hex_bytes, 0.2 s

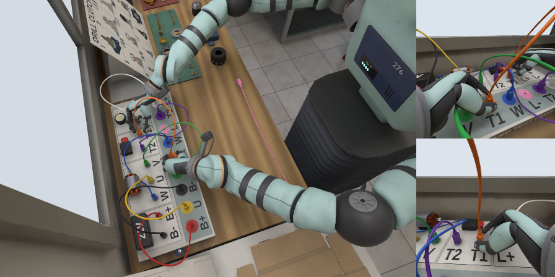R -230 688 381, 0 71 -70, -100 0 0, 11, tips 13 23 104, 13 56 105, 5 37 62. L -124 687 295, -24 71 67, 94 0 34, 11, tips 13 -23 105, 13 -56 106, 5 -36 62. Base. Camera 746, -3 89 45, 100 3 0

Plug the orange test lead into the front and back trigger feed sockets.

7FD81B811800800800F138028447FC7FD7CE80280E800800800800800800800800DDA800800800800800800800800800800800800
